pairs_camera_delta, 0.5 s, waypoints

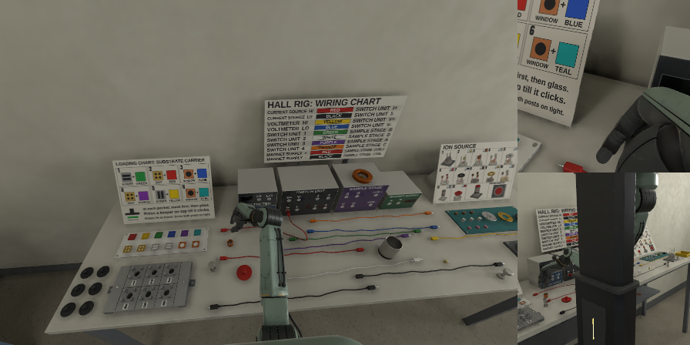R -110 228 914, -50 70 52, -13 -65 74, 11, tips 20 35 148, 21 77 150, 8 52 90, -13 48 80. Base. Head 86 42. Camera 841, 0 -74 -67

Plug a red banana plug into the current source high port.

position x=-36 y=+20 z=+34 rotation rx=-0.1 ry=+0.0 rz=-0.1 grip=+1 thumb thumb_x=+0 thumb_y=+1 thumb_z=+0 index index_x=+0 index_y=+0 index_z=+0 middle middle_x=+0 middle_y=+0 middle_z=+0 ring ring_x=+0 ring_y=+0 ring_z=+1 | base forward=+0 left=+0 turn_left=+0.0
